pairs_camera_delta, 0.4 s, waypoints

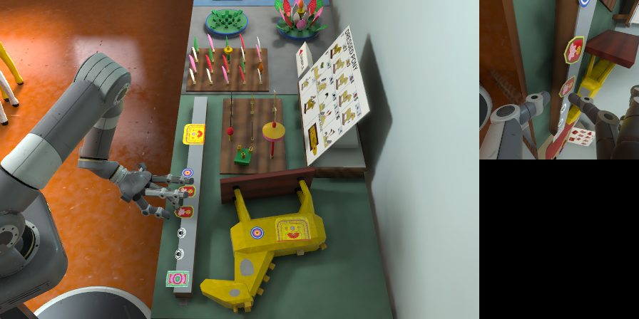R -223 157 1442, 77 58 28, 61 -53 -59, 33, tips 0 -29 176, 30 125 157, 0 28 178, -30 125 157. Base. Camera 1266, -1 -63 -78

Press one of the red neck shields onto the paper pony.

position x=+18 y=-1 z=-3 rotation rx=+0.1 ry=-0.1 rz=+0.0 thumb thumb_x=+0 thumb_y=+0 thumb_z=+0 middle middle_x=+0 middle_y=+0 middle_z=+0 ring ring_x=+0 ring_y=-1 ring_z=+1
